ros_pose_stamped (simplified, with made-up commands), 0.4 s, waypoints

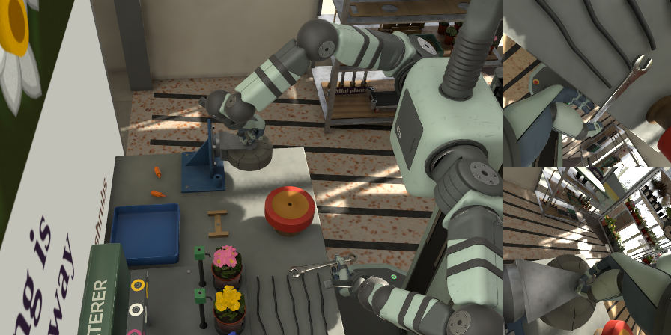R 473 -165 118, 2 0 -100, -86 -52 -1, 2, tips 13 30 104, 13 50 105, 6 38 53, -8 35 48. L 268 152 -1, 17 -97 -15, 5 -14 99, 26, tips 13 -20 104, 20 -59 105, 5 -58 106, -8 -34 55. Base. Camera 524 860 1082, -4 -69 -72, -100 4 2
right_pose: {position: {x: 0.4726, y: -0.1646, z: 0.1183}, orientation: {x: -0.871, y: 0.492, z: -0.008, w: 0.003}}
right_gripper: {position: 0.0018}
right_thumb: {thumb_x: 0.0130, thumb_y: 0.0297, thumb_z: 0.1042}
right_index: {index_x: 0.0132, index_y: 0.0500, index_z: 0.1048}
right_middle: {middle_x: 0.0056, middle_y: 0.0381, middle_z: 0.0530}
right_ring: {ring_x: -0.0084, ring_y: 0.0354, ring_z: 0.0475}
left_pose: {position: {x: 0.2680, y: 0.1520, z: -0.0012}, orientation: {x: 0.754, y: 0.075, z: 0.049, w: 0.651}}
left_gripper: {position: 0.0260}
left_thumb: {thumb_x: 0.0127, thumb_y: -0.0200, thumb_z: 0.1044}
left_index: {index_x: 0.0200, index_y: -0.0588, index_z: 0.1054}
left_middle: {middle_x: 0.0055, middle_y: -0.0585, middle_z: 0.1056}
left_ring: {ring_x: -0.0083, ring_y: -0.0341, ring_z: 0.0550}
base: {forward: 0.0000, left: 0.0000, turn_left: 0.000}

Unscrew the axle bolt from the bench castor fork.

right_pose: {position: {x: 0.4722, y: -0.1655, z: 0.1187}, orientation: {x: -0.996, y: 0.086, z: -0.007, w: 0.002}}
right_gripper: {position: 0.0000}
right_thumb: {thumb_x: 0.0138, thumb_y: 0.0427, thumb_z: 0.0995}
right_index: {index_x: 0.0151, index_y: 0.0380, index_z: 0.1005}
right_middle: {middle_x: 0.0055, middle_y: 0.0381, middle_z: 0.0529}
left_pose: {position: {x: 0.2679, y: 0.1523, z: -0.0013}, orientation: {x: 0.754, y: 0.075, z: 0.049, w: 0.651}}
left_gripper: {position: 0.0262}
left_thumb: {thumb_x: 0.0125, thumb_y: -0.0196, thumb_z: 0.1045}
left_index: {index_x: 0.0200, index_y: -0.0589, index_z: 0.1054}
left_middle: {middle_x: 0.0055, middle_y: -0.0585, middle_z: 0.1055}
left_ring: {ring_x: -0.0082, ring_y: -0.0342, ring_z: 0.0543}
base: {forward: -0.0001, left: 0.0002, turn_left: 0.000}
